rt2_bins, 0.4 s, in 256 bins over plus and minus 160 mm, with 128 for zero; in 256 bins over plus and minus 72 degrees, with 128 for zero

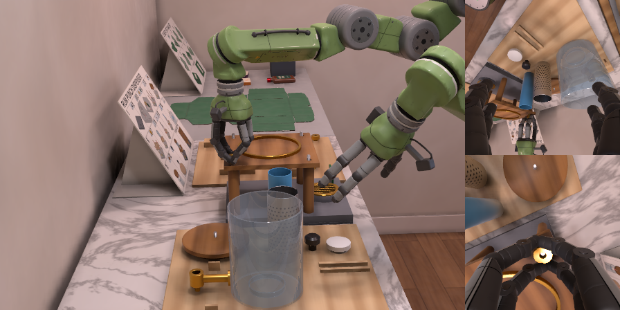R 683 -76 173, 0 0 -100, 84 -54 0, 0, tips 19 -9 146, 18 0 144, -18 10 147, -18 1 143. L 513 274 242, 33 -47 -82, 82 57 0, 126, tips 18 74 146, 18 -74 147, -18 -74 147, -18 74 146. Base. Camera 904 1312 697, -15 -93 -35, -98 17 -4

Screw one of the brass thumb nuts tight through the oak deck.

0 129 129 128 128 128 176 179 128 108 133 128 159 136 128 154 136 128 99 136 128 128 128 128 128 128 0 128 128 128 128 128 128 128 128 128 128 128 128 128 128 128
